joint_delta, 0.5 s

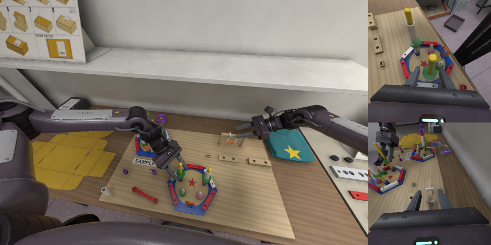R joints 89 55 -107 76 -40 55 39, 564 -199 135, 0 84 -54, 100 0 0, 42. L joints 92 54 -109 119 -49 27 39, 332 61 104, -33 -58 -74, -87 50 0, 50. Torso joints 688. Base. Camera 135 12 619, 68 11 -73, 16 -99 0

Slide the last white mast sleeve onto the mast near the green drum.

R500501500502500499500500 L525533510514472528493500 B500500500
